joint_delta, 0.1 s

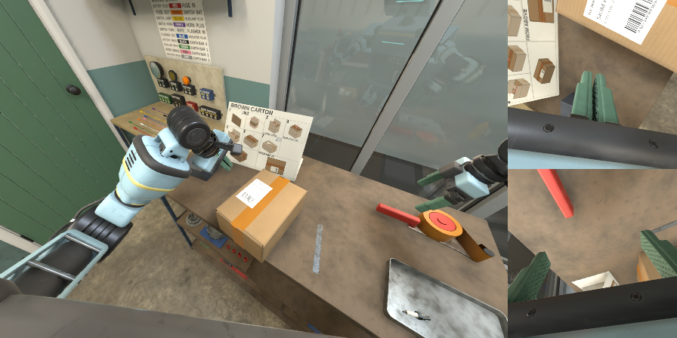R joints 70 62 -35 82 85 -91 -48, 532 -461 200, 19 29 -94, -85 53 -1, 110. L joints 72 23 -37 106 45 -103 -68, 559 134 235, 42 -21 -88, -79 40 -47, 3. Torso joints 458. Base. Head 6 43. Camera 164 9 599, 73 7 -68, 10 -99 0

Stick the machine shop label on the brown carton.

L518511517487504497500540 B500500500
